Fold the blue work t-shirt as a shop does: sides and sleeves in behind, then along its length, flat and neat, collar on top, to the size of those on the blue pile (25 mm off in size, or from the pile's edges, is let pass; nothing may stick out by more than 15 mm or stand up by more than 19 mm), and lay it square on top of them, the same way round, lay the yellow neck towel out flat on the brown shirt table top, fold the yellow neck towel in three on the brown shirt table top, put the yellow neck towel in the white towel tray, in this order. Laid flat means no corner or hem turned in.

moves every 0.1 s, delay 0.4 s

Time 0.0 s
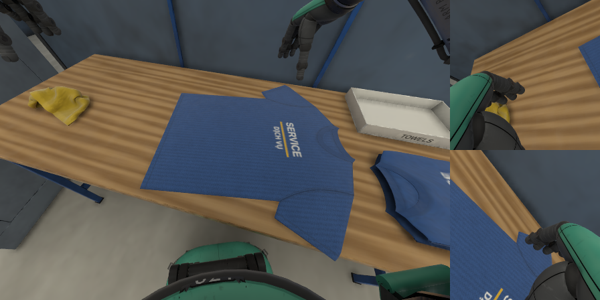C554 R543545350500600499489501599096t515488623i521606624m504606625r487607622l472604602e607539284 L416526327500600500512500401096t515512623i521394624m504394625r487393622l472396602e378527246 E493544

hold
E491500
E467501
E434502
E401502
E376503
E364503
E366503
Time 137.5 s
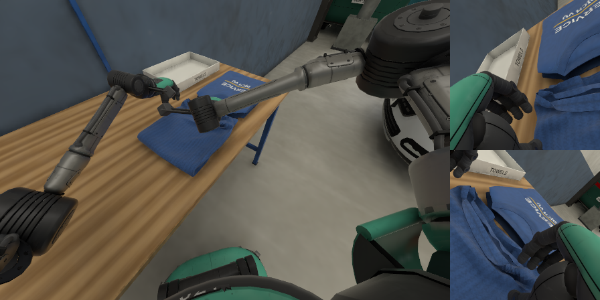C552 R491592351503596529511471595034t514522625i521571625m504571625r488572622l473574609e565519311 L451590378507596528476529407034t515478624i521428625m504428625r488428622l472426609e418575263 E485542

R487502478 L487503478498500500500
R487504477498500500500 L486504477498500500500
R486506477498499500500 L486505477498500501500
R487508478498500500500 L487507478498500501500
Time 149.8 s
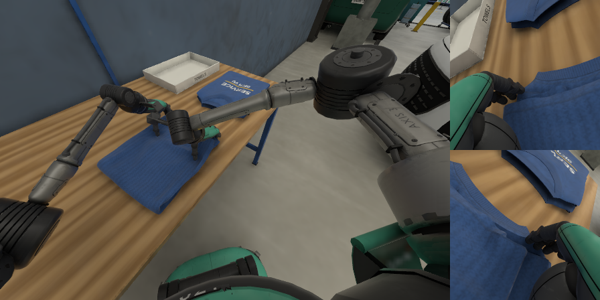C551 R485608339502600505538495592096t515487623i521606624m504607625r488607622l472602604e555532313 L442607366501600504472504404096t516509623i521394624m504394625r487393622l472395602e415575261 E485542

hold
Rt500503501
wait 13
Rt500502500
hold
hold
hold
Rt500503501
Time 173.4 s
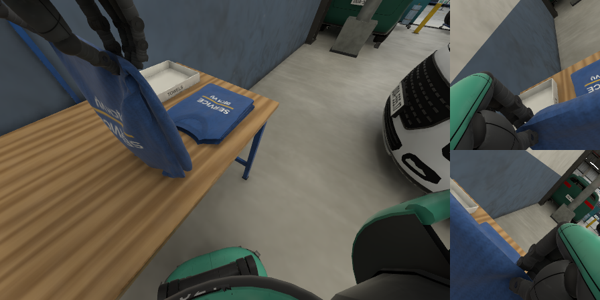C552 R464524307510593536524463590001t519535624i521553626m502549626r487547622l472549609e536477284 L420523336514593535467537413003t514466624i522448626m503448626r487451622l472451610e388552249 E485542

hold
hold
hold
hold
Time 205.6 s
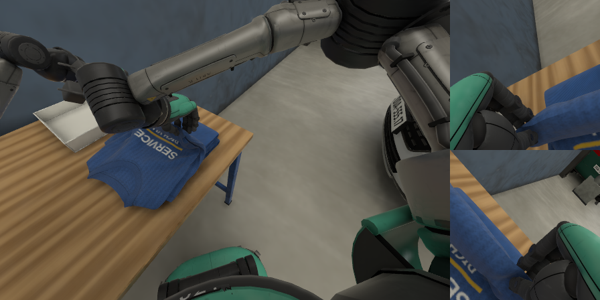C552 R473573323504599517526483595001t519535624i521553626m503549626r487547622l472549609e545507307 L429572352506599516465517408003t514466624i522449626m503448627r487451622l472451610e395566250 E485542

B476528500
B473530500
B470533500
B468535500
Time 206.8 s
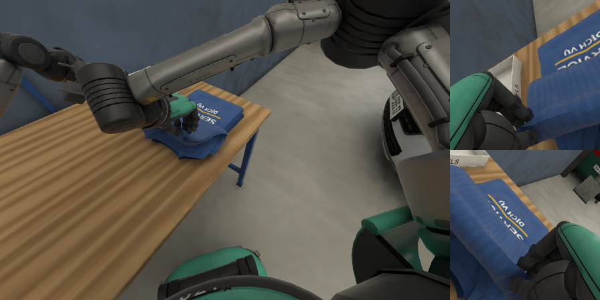C552 R473573323504599517526483595001t519535624i521553626m503549626r487547622l472549609e545507307 L429572352506599516465517408003t514466624i522449626m503448627r487451622l472451610e395566250 E485542

B462542500
B463541500
B465539500
B467537500
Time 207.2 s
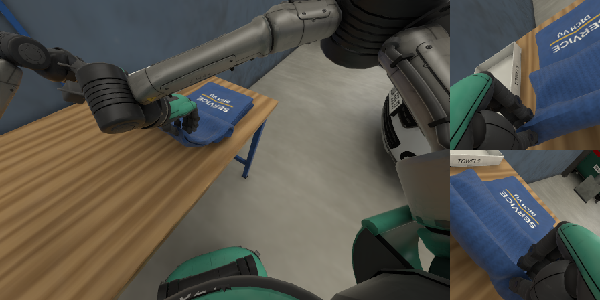C552 R473573323504598517526483595001t519535624i521553626m503549626r487547622l472549609e545507307 L429572352506599516465517408003t514466624i522449626m503448627r487451622l472451610e395566251 E485542

B469535500
B471532500
B473529500
B476527500
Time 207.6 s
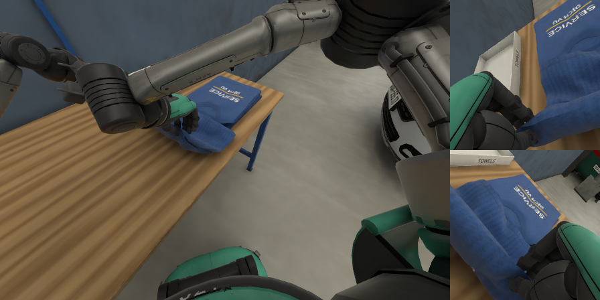C552 R473573323505598517526483595001t519535624i521553626m503549626r487547622l472549609e545507308 L429571352506598516465517408003t514466624i522449626m503448627r487451622l472451610e396566251 E485542

B479524500
B482520500
B485516500
B489513500
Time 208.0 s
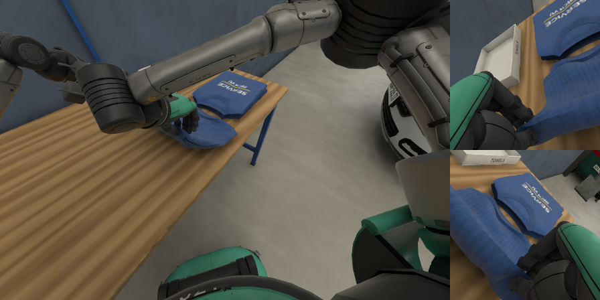C552 R473573323505598517526483595001t519535624i521553626m503549626r487547622l472549609e545507308 L429571352506598516465517408003t514466624i522449626m503448627r487451622l472451610e396566251 E485542

B492509500
B496505500
hold
hold
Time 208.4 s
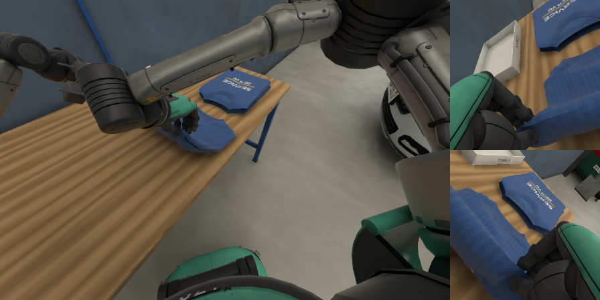C552 R473573323505598517526482595001t519535624i521553626m503549626r487547622l472549609e545507308 L429571352506598516465517408003t514466624i522449626m503448627r487451622l472451610e396566251 E485542

hold
hold
hold
hold
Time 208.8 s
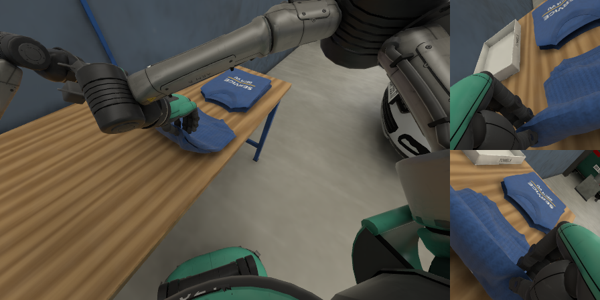C552 R473573323504598517526483595001t519535624i521553626m503549626r487547622l472549609e545507307 L429572352506599516465517408003t514466624i522449626m503448627r487451622l472451610e395566250 E485542

hold
hold
hold
hold
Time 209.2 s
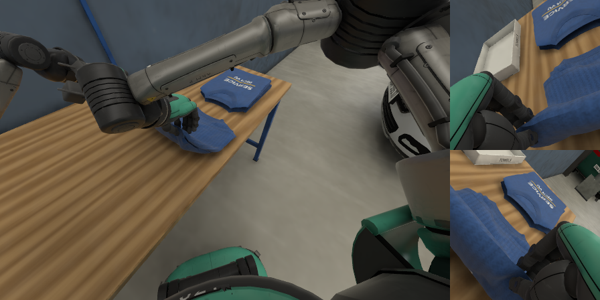C552 R473573323504598517526483595001t519535624i521553626m503549626r487547622l472549609e545507308 L429571352506598516465517408003t514466624i522449626m503448627r487451622l472451610e396566251 E485542

R498502497 L498502497
R495505494501500500500 L495505494501500500500
R492508490 L491508490
R489511487502500499500 L489510487502500499500
R487514485 L488513485502500499500
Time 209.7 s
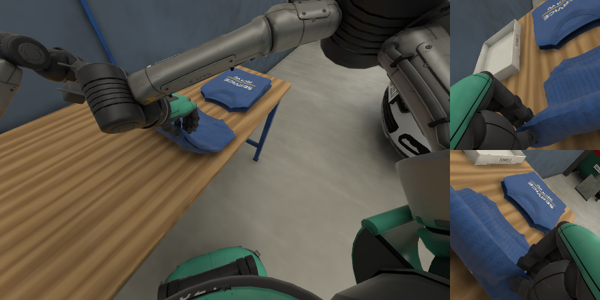C552 R473573323504598517526483595001t519535624i521553626m503549626r487547622l472549609e545507307 L429572352506599516465517408003t514466624i522449626m503448627r487451622l472451610e395566250 E485542

R487515484502500499500 L487515484502500499500
R487516484502500500500 L487516484502500499500
R488517485502500500500 L487517485502500499500
R488517485502500499500e481517498 L488517485502500499500
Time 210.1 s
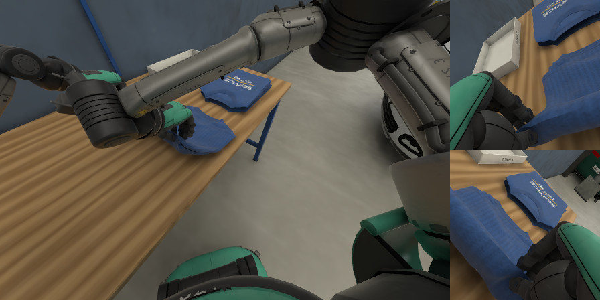C552 R469577319505598519526480595001t519535624i521553626m503549626r487547622l472549609e537510307 L425576348507598518465519408003t514466624i522449626m503448627r487451622l472451610e392568242 E485542

R488517485502500499500e482524499 L488517485502501499500
R488518485502500500500e483529499 L488518485
R489518486502500500500e485528498 L489519485501500499500
R489518486503500500500e486529497 L489519486502500499500
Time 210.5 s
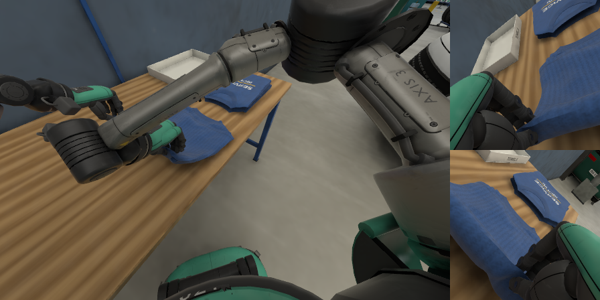C552 R464584313506597522525478594001t519536624i521553626m503549626r487547622l472549609e528515305 L420583341508597521465523409003t514466624i522449626m503448627r487451622l472451610e388571232 E485542

R490519486503500499500e484530494 L489519486503500499500
R490521486502500499500e486529493 L490520486502500499500
R490520487502500500500e486524492 L490519487502500499500
R491519488502500500500e486518491 L491519488502500499500
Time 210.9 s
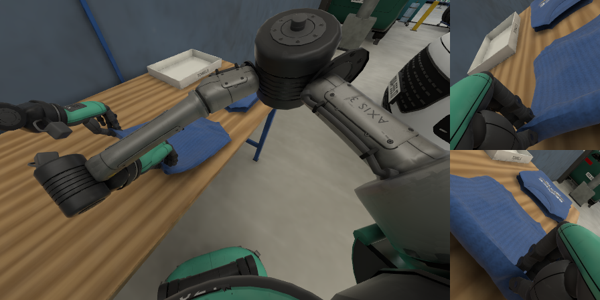C552 R459592306507597525525475593001t519536624i521553626m503549626r487547622l472549609e521527304 L415591335509597524465525410003t514466624i522448626m503448627r487451622l472451610e386571221 E485542

R493517490502500500500 L492517489
R494512492502500500500 L493512492501500500500
R496510494 L496510494501500500500
R498505497 L498506496
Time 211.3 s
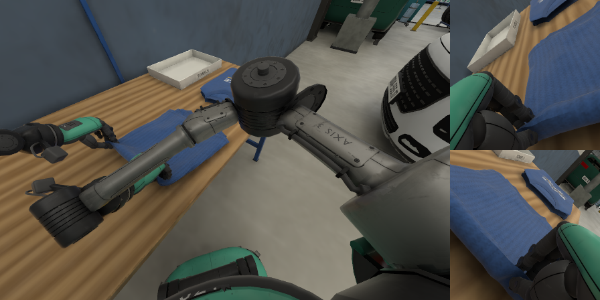C552 R454601301507596528525471592001t519536624i521553626m503549626r487547622l472549609e515537301 L410599330511596527465529411003t514466624i522448626m503448627r487451622l472451610e385571212 E485542

hold
L500500500
hold
hold
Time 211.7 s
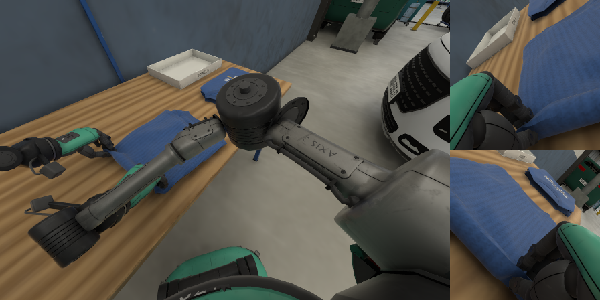C552 R452606298508595530525469592001t519536624i521553626m503549626r487547622l472549609e512540299 L408604327511595529466531411003t514466624i522448626m503448627r487451622l472451610e385571209 E485542

hold
R500500499t502540479 Lt507458478
R500499499499500500500t500529487i498482492m501495495r499507501l498507501 L499499499499500500500t505469487i498516493m502507495r500495500l499494501
R500499498498500500500t497504498i500504499m500513500r499516501l498516501 Lt502494497i499494500m501489499r499482502l498484501
R500499499t496485501i499519499m501521499r499524500l499523501 L499498499499500501500t501514501i500481500m501483499r500479500l498475500
R499499499499500501500t495481501i499521499r500518500l502521499 L500498498498500501500t501518501i500479499m500479499l500481500
R499498499498500501500t497479501i499520498m501516499r501509499e502503501 L500498498t501520501i500480498m500485499r501492498l501490499
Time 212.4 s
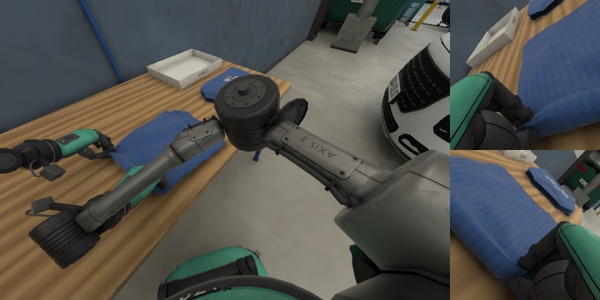C552 R452606297508595530525469592001t519536624i521553626m503549626r487547622l472549609e512540299 L408604326511595528465531411003t514466624i522448626m503448627r487451622l472451610e385570209 E485542

R500498498t499492500i500508500m500507500r501506499e503504501 L500499499498500500500t500508500i500492499m500493499r501493499l502494499
R500498498498500500500t500499500i500501500l500502500e502503501 L500498499t500501500i500499500
Rl500501500e501502501 L500498499499500501500m500501500r500497500
R500499499499500500500t500502500i500498500 L500499498499500501500t500498500
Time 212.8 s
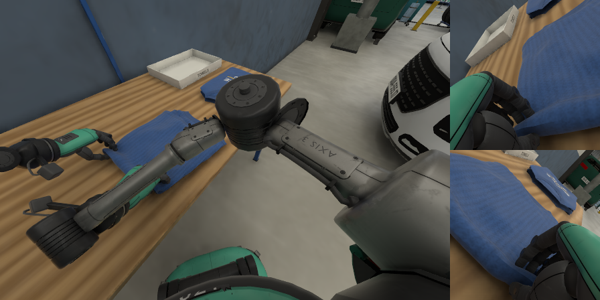C552 R452605297507596527525472593033t515522625i521571626m504569626r486570622l472573610e513540299 L408604326510596526465528411034t515478625i521429626m504429626r487431622l471427610e384570209 E485542

R499498499499500501500 L500498499498500501500
R499498499498500501500 L500498499
R500499499
hold
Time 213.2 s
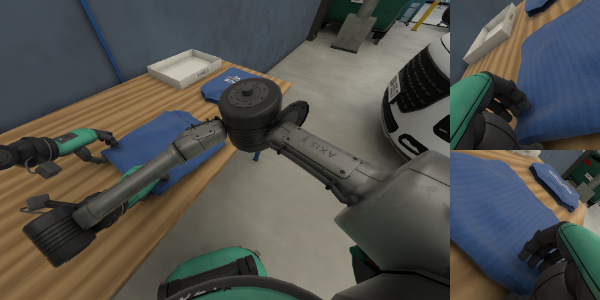C552 R452605296507597525525474593042t515518625i521575625m504575626r487575621l472577609e513541299 L407603325509597524465526410041t515482625i521425626m504425625r488425622l472423609e384569209 E485542

hold
R500493499499500500500 L500493498498500501500
R500485497497500501500 L499485497497499501500
R500476497495499502500 L499476498496499502500
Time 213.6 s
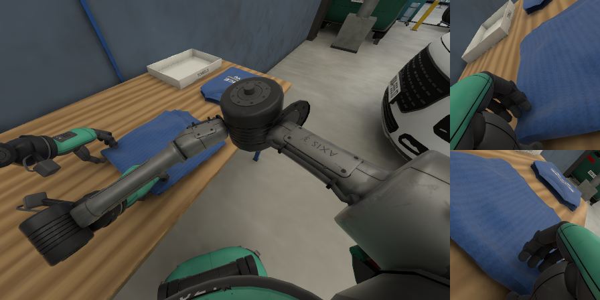C552 R451604296506597523525476594041t515519625i521574625m504575626r487575621l473577609e514541300 L407603325509597523465524410040t515481625i521425626m504426625r487425622l472423609e384569209 E485542

R500472498494499502500e508483506 L500472499494499502500
R501472500494499501500 L501472500494499502500
R502476502495499501500 L502475502495499502500
R504479505496499501500 L504478505496499502500
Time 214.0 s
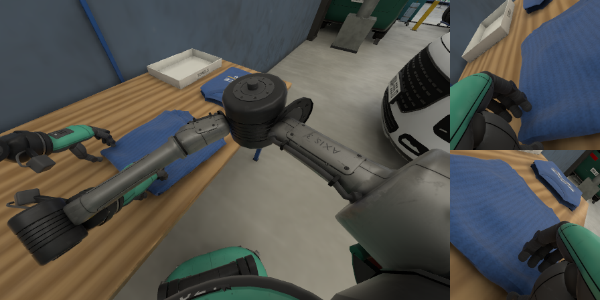C552 R451599295505598519525480595040t515519625i521574625m504575626r487575621l473577609e515538301 L407597324507598519465520408040t515481625i521425626m504426625r487425622l472423609e382566211 E485542

R507480508497500501500 L506480509497499501500
R511480513498500501500 L509481514497500501500
R514482516497500500500 L512482518497500501500
R517483520497500500500e524479509 L514483523498499501500
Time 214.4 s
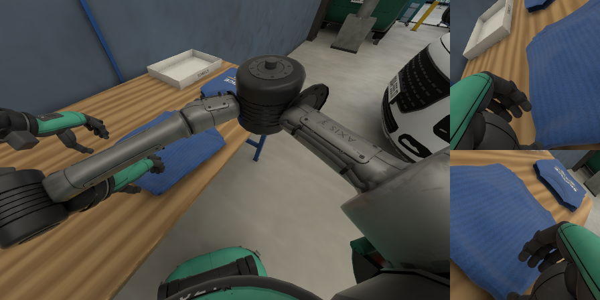C552 R452588295503599512524488596040t515519625i521574625m504575626r487575621l473577609e519533304 L408587324504599512466512407040t515481625i521425626m504426625r487425622l472423609e382564217 E485542

R520485524498500501500e527469507 L517484526498499501500
R523486528498500501500e532465505 L520486530497499501500
R525487531497500500500e536470504 L522487534
R528489535497500500500e538478503 L524489538498500501500
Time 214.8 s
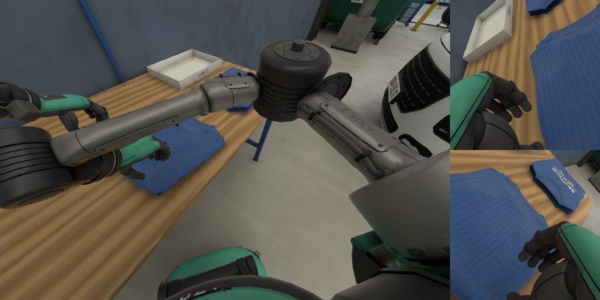C552 R457581302502600507524492597040t515519625i521574625m504575626r487575621l473577609e528527307 L412579332503600508467508406040t515481625i521425626m504426625r487425622l472423609e385565230 E485542

R530491537497500501500e541480501 L525492540498500502500
R530493538e539484499 L525493541498499502500
R529495536498500501500 L524496538
R524497529 L520497531500499501500
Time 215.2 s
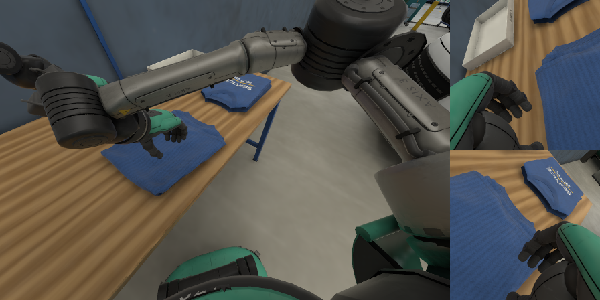C552 R468576315501600504524496597040t515519625i521574625m504575626r487575621l473577609e543514310 L421574346502600503468504405040t515481625i521425626m504426625r487425622l472423609e393563249 E485542

R517499521499500500500 L514499523
R508500512 L507500513500500500500
R502500504
hold
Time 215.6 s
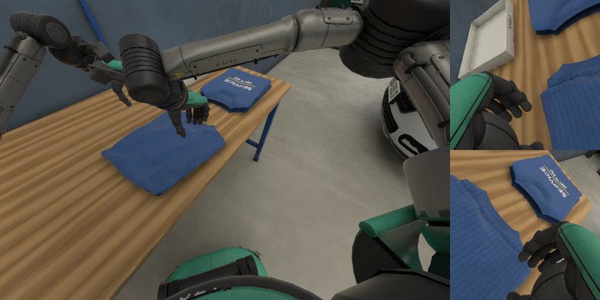C552 R480574330500600500524500597040t515519625i521574625m504575626r487575621l473577609e558511309 L431572362500600500469500405040t515481625i521425626m504426625r487425622l472423609e404558264 E485542

hold
hold
hold
B502498500
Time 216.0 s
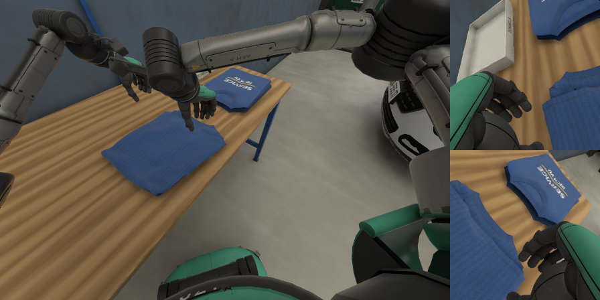C552 R482574333500600500524500597040t515519625i521574625m504575626r487575621l473577609e561512309 L433572365500600500469500405040t515481625i521425626m504426625r487425622l472423609e407556267 E485542

B509493500
B517487500
R502501503 B524482500
B525481500
B522483500
